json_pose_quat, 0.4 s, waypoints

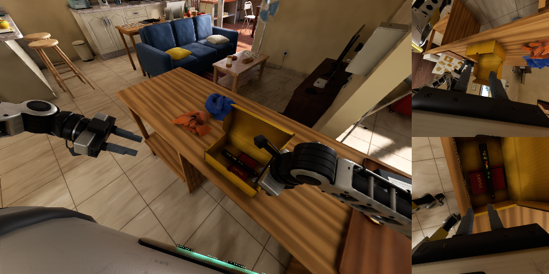R 337 -104 936, 29 14 -95, 86 -47 19, 31. L 302 281 1021, 22 -80 -55, 97 26 0, 40. Base. Head 14 50. Camera 115 19 1349, 63 15 -76, 24 -97 0
{"right": {"position": [0.337, -0.104, 0.936], "rotation": [0.014, 0.842, 0.515, 0.163], "gripper": 0.031}, "left": {"position": [0.302, 0.281, 1.021], "rotation": [0.375, 0.536, 0.700, -0.287], "gripper": 0.040}, "base": [0.000, 0.000, 0.000], "head": [0.242, 0.870]}

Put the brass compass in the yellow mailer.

{"right": {"position": [0.306, -0.249, 0.938], "rotation": [0.017, 0.912, 0.378, 0.158], "gripper": 0.042}, "head": [0.240, 0.869]}
